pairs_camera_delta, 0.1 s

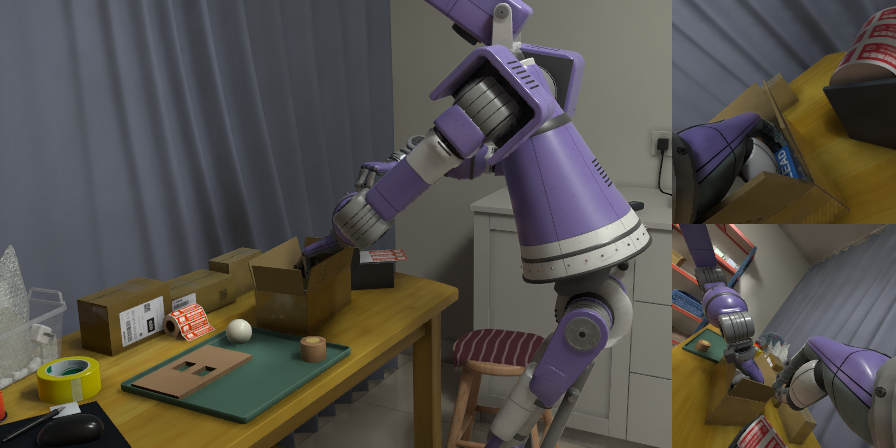R 74 -54 2139, -43 89 -14, -67 -42 -62, 0, tips 15 42 123, 24 50 125, 6 50 125, -10 41 60. L -40 145 2057, -7 97 24, 89 17 -42, 64, tips 16 -7 125, 24 -87 126, 6 -86 125, -10 -43 56. Base. Camera 682, -3 -97 -24

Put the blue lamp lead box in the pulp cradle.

R: position x=+0 y=+0 z=+0 thumb thumb_x=+0 thumb_y=+2 thumb_z=+0 index index_x=-1 index_y=-1 index_z=-1 middle middle_x=+0 middle_y=-1 middle_z=-1 ring ring_x=+0 ring_y=+0 ring_z=+0 | L: position x=+0 y=-5 z=-1 rotation rx=+0.1 ry=+0.0 rz=+0.1 grip=+2 thumb thumb_x=+0 thumb_y=+1 thumb_z=+0 index index_x=+0 index_y=-1 index_z=+0 middle middle_x=+0 middle_y=-2 middle_z=+0 ring ring_x=+0 ring_y=+0 ring_z=+0
